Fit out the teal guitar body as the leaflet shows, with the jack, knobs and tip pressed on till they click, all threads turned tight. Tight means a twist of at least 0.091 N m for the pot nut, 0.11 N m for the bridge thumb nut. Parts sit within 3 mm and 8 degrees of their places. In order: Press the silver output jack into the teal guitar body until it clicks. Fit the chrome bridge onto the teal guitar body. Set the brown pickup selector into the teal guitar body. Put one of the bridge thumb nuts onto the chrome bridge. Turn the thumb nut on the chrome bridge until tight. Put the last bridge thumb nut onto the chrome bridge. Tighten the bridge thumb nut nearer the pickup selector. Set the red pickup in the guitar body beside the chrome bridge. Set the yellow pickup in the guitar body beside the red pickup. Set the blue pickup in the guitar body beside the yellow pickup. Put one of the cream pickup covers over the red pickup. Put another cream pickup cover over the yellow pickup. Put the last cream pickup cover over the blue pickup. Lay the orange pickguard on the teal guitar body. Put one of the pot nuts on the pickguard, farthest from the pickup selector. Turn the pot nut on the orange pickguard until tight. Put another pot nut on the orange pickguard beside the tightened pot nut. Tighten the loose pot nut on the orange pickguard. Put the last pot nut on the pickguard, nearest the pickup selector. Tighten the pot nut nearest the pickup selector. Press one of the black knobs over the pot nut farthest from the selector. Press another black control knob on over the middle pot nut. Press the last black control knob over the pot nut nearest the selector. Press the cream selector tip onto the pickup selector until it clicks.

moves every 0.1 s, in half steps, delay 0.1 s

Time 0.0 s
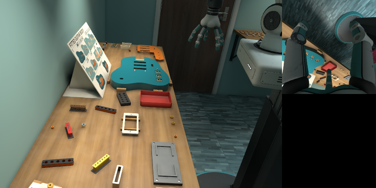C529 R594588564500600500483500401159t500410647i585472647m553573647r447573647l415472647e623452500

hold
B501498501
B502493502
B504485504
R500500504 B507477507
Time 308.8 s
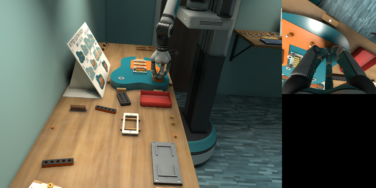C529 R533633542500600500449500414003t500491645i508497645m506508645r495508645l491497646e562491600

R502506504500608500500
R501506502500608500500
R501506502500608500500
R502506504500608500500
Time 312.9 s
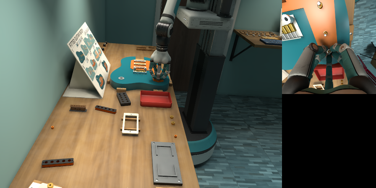C529 R533633542500600500555500416020t500482646i516495646m511514647r490515646l484495646e562491601

R502498504501390502500
R503498501500392500500
R503498501500392500500
R501498502500392500500
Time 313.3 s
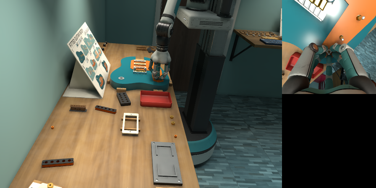C529 R533633542500600500598500481020t500482646i516495646m511514647r490515646l484495646e563491601

R502498504500390500500
R501498502500390500500
R501498502500392500500
R501498502500420500500
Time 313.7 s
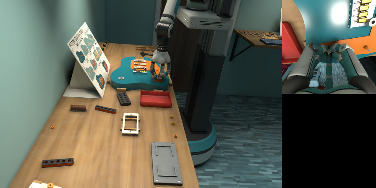C529 R533633542500600500582500558020t500482646i516495646m511514647r490515646l484495646e562491601

R502498504500462500500
hold
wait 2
R501498502t500504500i497501500m498497500r502497500l503501500
R501500502t500505500i496501500m497496500r502496500l504501500
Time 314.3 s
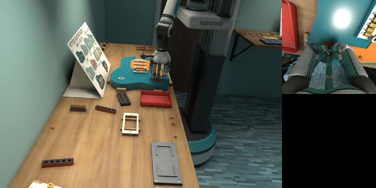C529 R533633542500600500563500577020t500482646i516495646m511514647r490515646l484495646e562491600

Rt500505500i496501500m497496500r502496500l504501500
R502500504t500505500i495501500m497496500r503496500l505501500
R502500504t500499500i495502500m499499500r503496500l505501500
R501502502498506501500t500501499i499500499m499498499r501499499l501500499
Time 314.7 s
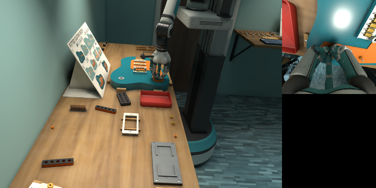C529 R533633542500600500564500577010t500488647i512496647m508511647r492511647l488496647e562491600

R501502502500542500500t500505497i495502496m496494496r503495496l505502496
R501502502500584500500t500507497i492503495m494492495r505493495l508503495
R501502502500604500500l508502496
R502502504500606500500m495494496
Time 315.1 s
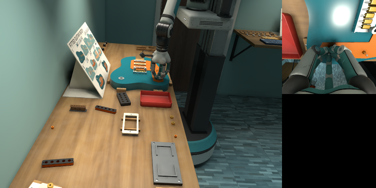C529 R533633542500600500584500555008t500489646i511496646m507509646r493510646l489497646e562492600

R502504504500606500500m496494496l506501497
R502504504500608500500t500504498i494502496m496494496r503494496l507501496
R502504504500608500500t500505497i493502495m495493495r504493495l508502495
R502504504500608500500t500506497i491503495r505492495l509502495
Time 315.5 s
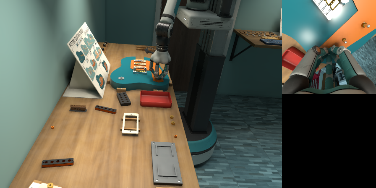C529 R533633542500600500596500471003t500491645i509497645m505507645r495508645l491498645e562491600

R500504504500608500500i491503494m494492494r505492494l510502494
R500504504500608500500
R502504504500608500500
R501504502500608500500
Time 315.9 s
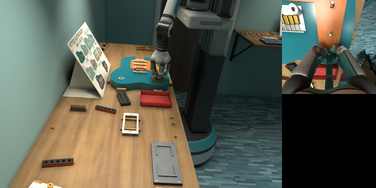C529 R533633542500600500548500412002t500492645i509497645m506507645r495508645l491498645e562491600

R501504502500608500500
R502504504500606500500
R502504504500606500500
R501504502498608501500
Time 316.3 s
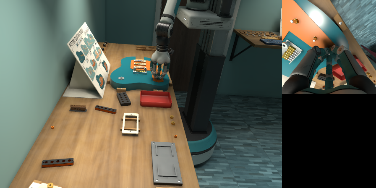C529 R533633542500600500482500402002t500492645i509497645m506507645r495508645l491498645e562492600

R501504502498608501500
R501504502500608500500
R501504502500608500500
R501504502500608500500
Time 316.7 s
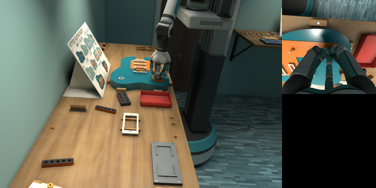C529 R533633542500600500418500443002t500492645i509497645m506507645r495508645l491498645e562492600

R501504502498608501500
R499504503498608501500
R499504503498606501500
R499504503500606500500
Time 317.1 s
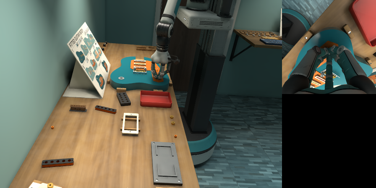C529 R533633542500600500402500517002t500492645i509497645m506507645r495508645l491498645e562491600

R499504503500608500500
R499504503498608501500
R499504503498608501500
R499504503500608500500
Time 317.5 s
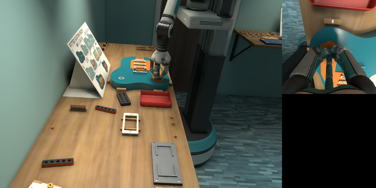C529 R534633542499600500450500587002t500492645i509497645m506507645r495508645l491498645e562491600

R499504503500608500500
R499502503500598500500
R499502503500560500500
R499502503500522500500
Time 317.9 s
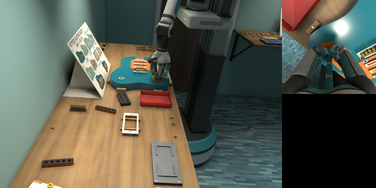C529 R534633542500600500513500599002t500492645i509497645m506507645r495508645l491498645e562492600

hold
hold
R500498504t500505497i491503495l509502495
R500494504498494501500t500501499i495502497m497496497r502496497l505501497
R499492503500458500500t500495501i503500500m501503500r498502500l497498500
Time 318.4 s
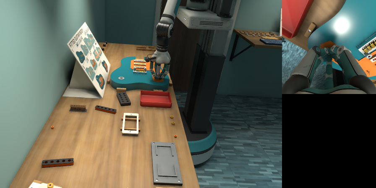C529 R533633542500600500522500597003t500491645i509497645m506507645r495508645l491498645e562491601

R499494503500418500500t500492501i507498501m504507501r495506501l493497501
R501496502500398500500t500492501i508498502m505507501r495507502l492497501
R502498504500394500500t500495501m504505502r496505502
R501498502500394500500m502502501r498502501l498499501
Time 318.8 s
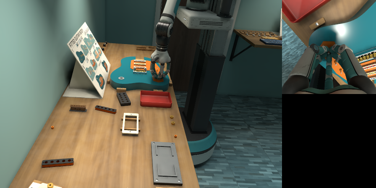C529 R533632542500600500464500593017t500483646i515495646m509513646r491513646l484495646e562491601

R501498502500394500500i501500500
R501498502500394500500
R504498503500394500500
R504498503500394500500
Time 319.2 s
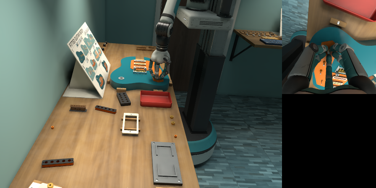C529 R533632542500600500409500541020t500482647i517495646m510514647r490514646l483494647e562491601

R501498502500394500500
R501498502500394500500
R501500502500394500500
R502498504500394500500
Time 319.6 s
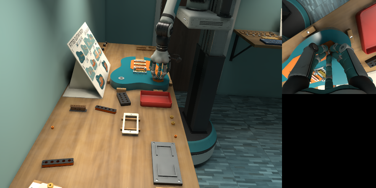C529 R533632542500600500403500475020t500482647i517495646m510514647r490514647l483494647e562491601

R502498504500394500500
R501498502500394500500
R501498502500394500500
R501498502500396500500
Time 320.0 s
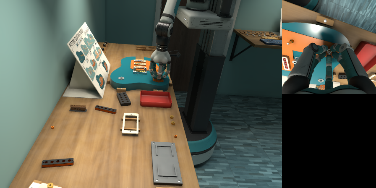C529 R533633542500600500458500409020t500482647i517495646m510514647r490514647l483494647e562491601

R501498502500396500500
R503498501500394500500
R504498503501394502500
R502498504501394502500
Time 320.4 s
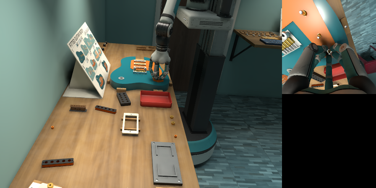C529 R533633542500600500524500403020t500482647i517495646m510514647r490514647l483494647e562491601

R501498502500394500500
R501498502500394500500
R502498504500394500500
R502498504500394500500
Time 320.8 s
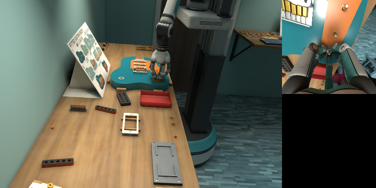C529 R533633542500600500585500448020t500482647i517495646m510514647r490514647l483494647e562491601

R501498502500394500500
R501498502500394500500
R501498502500394500500
R501498502500394500500
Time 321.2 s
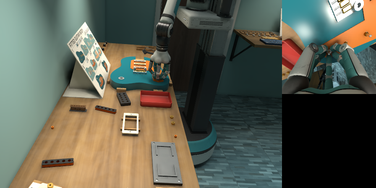C529 R533633542500600500597500523020t500482647i517495646m510514647r490514647l483494647e562491601

R501498502500404500500
R504498503500442500500
R504498503498480501500
hold
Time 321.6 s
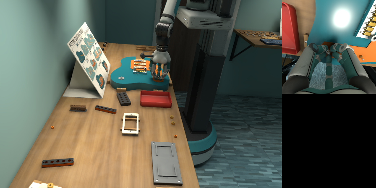C529 R533633542500600500564500577020t500482647i517495646m510514647r490514647l483494647e562491601

R501498502500500500500
hold
hold
Rt500503500i499500500m499498500r501499500l502501500
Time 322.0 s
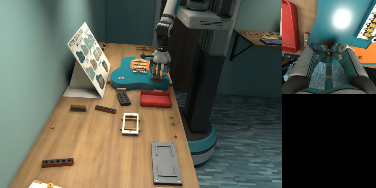C529 R533633542500600500563500577020t500482647i517495646m510514647r490514647l483494647e562491601

R501498502t500506500i496501500m497496500r503496500l505502500
R501500502l505502500
Rt500506500i496501500m497496500r503496500l505502500
R501502502t500506500i495501500m497496500r503496500l506502500
R502502504500508500500i495501500m500500499r500500499l501500499
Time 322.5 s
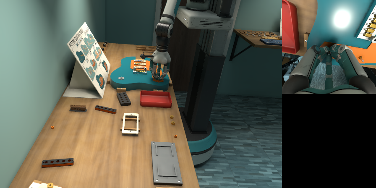C529 R533633542500600500564500577011t500488647i513496647m508511647r492511647l488496647e562492600

R502502504500544500500t500500499i495502500m500500499r500500499
R502504504500582500500i494502499
R502502504500602500500t500505497i496501497m497497498r502497498l505501498
R502502504500606500500t500509496i492503495m494493496r505493496l509503496
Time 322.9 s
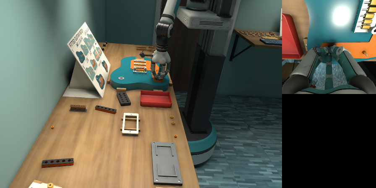C529 R533633542500600500588500547011t500488647i510496648m509511647r492511647l488496647e562492600

R504502503500608500500t500510496i491503494m494492495r505492496l510503495
R504502503500608500500
R504504503500608500500
R502504504498608501500t500507496i492502495m495493495r504493495l508502495
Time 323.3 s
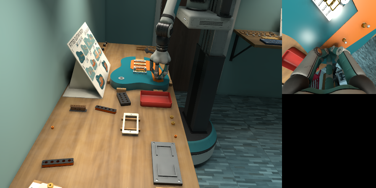C529 R533633542500600500596500471003t500493646i508497646m506508646r495509646l491498646e562492600

R502504504498606501500t500508496i491503495m494493495r504492495l510502495
R503504501499606498500t500509495i489504493m493491494r505491494l511502494
R503504501499608498500r505490494
R503504501500608500500
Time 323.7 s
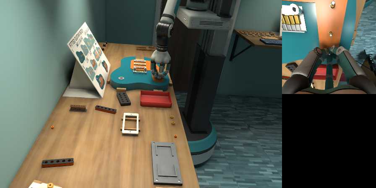C529 R533633542500600500548500412003t500493647i509497646m508508646r496509645l492499646e562491600

R503504501500608500500
R503504501498608501500
R503504501498608501500
R503504501500608500500
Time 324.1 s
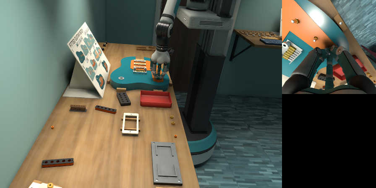C529 R533633542500600500482500402003t500493647i509496646m508507646r496509645l492499646e562491600

R500504500500608500500
R500504500498606501500
R500504500498606501500
R500504500498608501500
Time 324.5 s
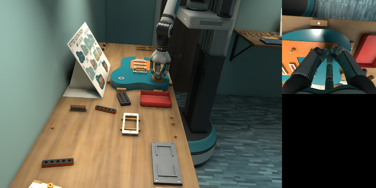C529 R533633542500600500418500443003t500493647i509496646m508507646r496509646l492499646e562491600

R500504500498608501500
R498504501498608501500
R498504501497608499500
R498504501499608498500
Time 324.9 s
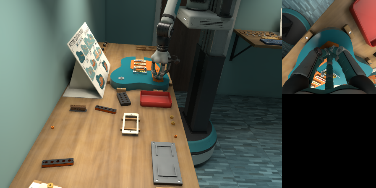C529 R534633542500600500404499527003t500493647i509496646m508507646r496509646l492499646e563491600

R498504501500608500500
R496504502500608500500
R496504502498608501500
R497504504498608501500
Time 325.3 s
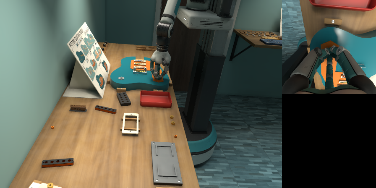C529 R534633542500600500442500582003t500493647i508496646m508507646r496509646l492499646e562491600

R497504504500606500500
R497504504500598500500
R497504504500560500500
R498504505500522500500
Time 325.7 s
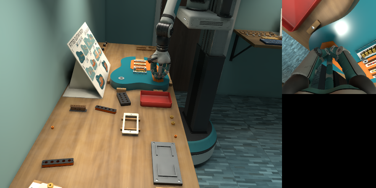C529 R534633542500600500513500599003t500493647i508496646m508507646r496509646l492499646e562491600

hold
hold
R498498505t500506496i492503495m494494495r504493495l508501495
R498494505501494502500t500502499i498501499m498498499r501498499l502500499
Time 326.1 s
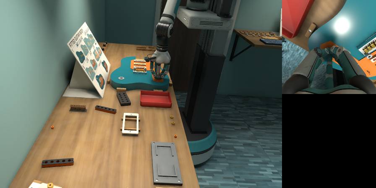C529 R534633542500600500523500597003t500493647i509497646m507507646r496509646l492499646e562491600

R498494505501458502500t500499500i501500500m500501500r500501500l499500500
R500494504500418500500m501501500r500501500
R500496504500398500500i501500500m501501500
R501498502500394500500t500500499i501500500m501501500r499501500l500500499
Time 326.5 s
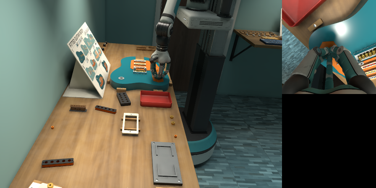C529 R533632542500600500484500599007t500490647i510496646m508509646r495510646l489498647e562491601

R501500502500394500500t500498499i503499500m502502500r498503500l498499499
R501498502500394500500t500493499i506498500m504505500r495505500l493497499
R502498504500394500500i504499500m502504500l494497500
R502498504500394500500i503499500r497502501l496498501
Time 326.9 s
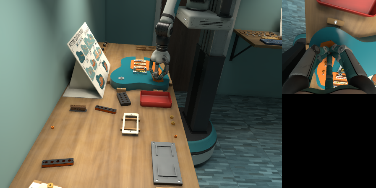C529 R533632542500600500419500559015t500485647i514495646m511512646r492513646l486497645e562491601

R501498502500394500500m499501500l499499501
R501498502500394500500
R501498502500394500500
R501498502500394500500
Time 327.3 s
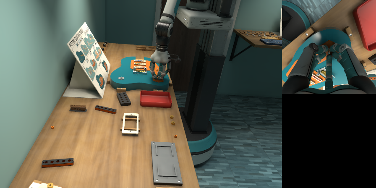C529 R533633542500600500401500485020t500482646i516495647m510514647r490515647l483495647e562491601

R501498502500394500500
R504498503500394500500
R504498503500394500500
R501498502500394500500
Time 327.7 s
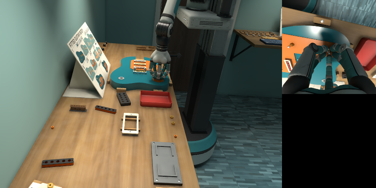C529 R533633542500600500441500419020t500482646i516495647m510514647r490515647l483495647e562491601

R501498502500394500500
R501498502500394500500
R501498502500394500500
R501498502501394502500
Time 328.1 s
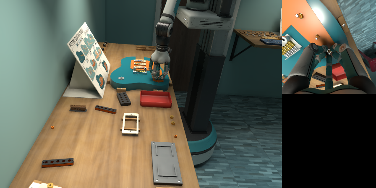C529 R533633542500600500524500403020t500482646i516495647m510514647r490515647l483495647e562491601

R502498504501394502500
R504498503500394500500
R501498502500394500500
R501498502500394500500
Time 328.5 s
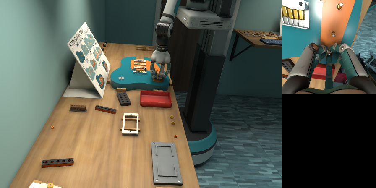C529 R533633542500600500580500440020t500482646i516495647m510514647r490515647l483495647e562491601

R502498504500394500500
R502498504500394500500
R501498502500394500500
R503498501500394500500
